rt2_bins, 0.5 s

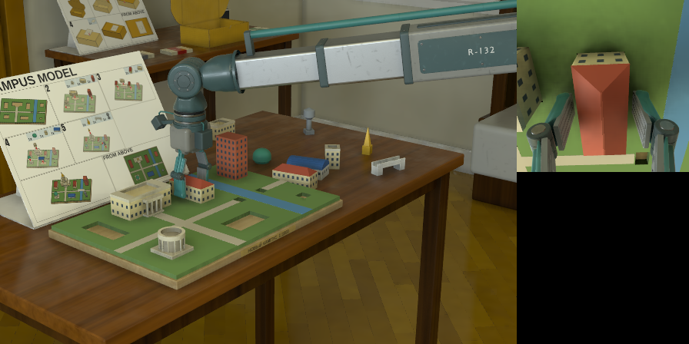R 691 342 44, 1 0 -100, 0 -100 0, 54. Base. Camera -451 1509 646, 60 -73 -33, -77 -64 0

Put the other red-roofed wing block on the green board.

0 128 128 154 128 128 128 111 128 128 128
